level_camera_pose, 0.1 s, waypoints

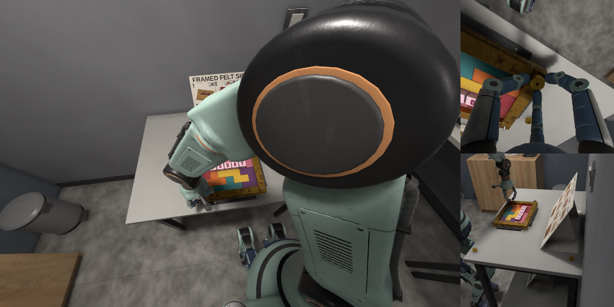R -123 603 181, -1 100 0, -99 -1 -14, 30, tips 0 -23 146, 20 12 146, -20 11 146. Base. Camera 656, 0 85 53, 100 0 0
R469651295499600500401499486030t500500500i500500500m500500500 B500500500

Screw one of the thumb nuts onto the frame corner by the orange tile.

R469651295499600500418499443030t500501500
